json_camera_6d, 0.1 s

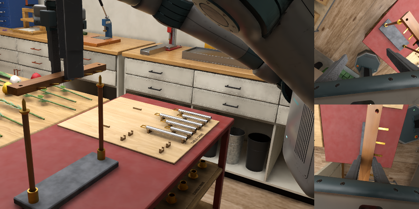R -238 -76 831, -4 94 35, 85 22 -48, 34. L -150 -78 570, -4 93 35, -35 -35 87, 128. Base. Camera 550, 5 -94 -35
{"right": {"position": [-0.238, -0.076, 0.831], "rotation": [0.526, -0.275, 0.805, 0.850, 0.218, -0.480], "gripper": 0.034}, "left": {"position": [-0.150, -0.078, 0.570], "rotation": [-0.937, 0.084, -0.339, -0.346, -0.346, 0.872], "gripper": 0.128}, "base": [0.000, 0.000, 0.000]}

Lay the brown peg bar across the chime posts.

{"right": {"position": [-0.238, -0.073, 0.832], "rotation": [0.522, -0.278, 0.806, 0.852, 0.214, -0.478], "gripper": 0.000}, "left": {"position": [-0.150, -0.078, 0.570], "rotation": [-0.937, 0.083, -0.339, -0.346, -0.345, 0.872], "gripper": 0.128}, "base": [0.000, 0.000, 0.001]}
